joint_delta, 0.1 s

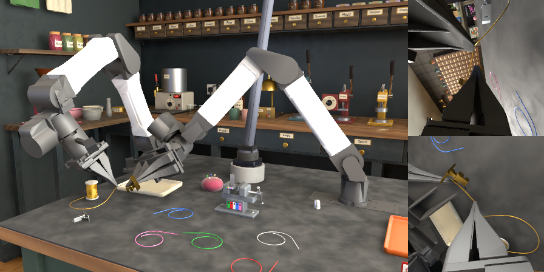R joints 3 28 92 83 67 109, 370 -182 925, -37 37 -85, 84 -26 -48, 0. L joints 72 36 102 -2 159 113, 353 -148 922, 96 5 -26, -26 36 -90, 1. Camera 975 381 1179, -87 -47 -18, -47 88 0

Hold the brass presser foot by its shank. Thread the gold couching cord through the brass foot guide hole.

R501500499500500500500 L500500500500500500499
